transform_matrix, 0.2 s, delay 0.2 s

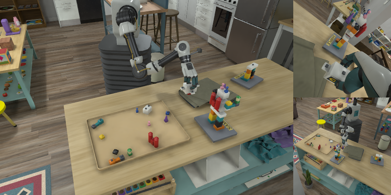R 438 -431 142, 1 1 -100, 43 -90 0, 38, tips 15 20 124, 24 73 125, 6 73 125, -10 42 56, -22 42 51. Base. Camera 291 -1454 833, -9 78 -62, 99 11 -1
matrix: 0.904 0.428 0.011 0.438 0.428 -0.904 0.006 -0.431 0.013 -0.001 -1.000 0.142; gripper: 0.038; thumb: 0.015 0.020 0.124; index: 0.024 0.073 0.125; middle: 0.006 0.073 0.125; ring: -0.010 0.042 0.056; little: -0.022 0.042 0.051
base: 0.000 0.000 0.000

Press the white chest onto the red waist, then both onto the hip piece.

matrix: 0.904 0.428 0.009 0.441 0.428 -0.904 0.007 -0.429 0.012 -0.002 -1.000 0.142; gripper: 0.023; thumb: 0.019 0.055 0.113; index: 0.022 0.055 0.120; middle: 0.005 0.056 0.119; ring: -0.011 0.042 0.056
base: 0.053 0.025 0.135
